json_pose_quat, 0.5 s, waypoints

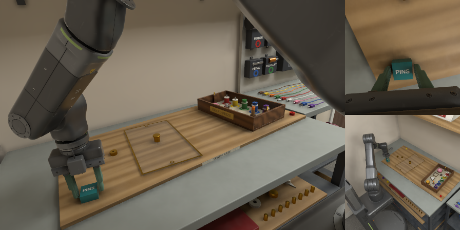R 492 400 36, 0 0 -100, -13 -99 0, 49. Base. Camera 27 353 381, 85 -37 -38, -44 -90 -9
{"arm": {"position": [0.492, 0.400, 0.036], "rotation": [0.001, -0.998, 0.064, 0.001], "gripper": 0.049}, "base": [0.000, 0.000, 0.000]}

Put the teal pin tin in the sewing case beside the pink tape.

{"arm": {"position": [0.494, 0.395, 0.048], "rotation": [0.000, -0.998, 0.068, 0.002], "gripper": 0.035}}
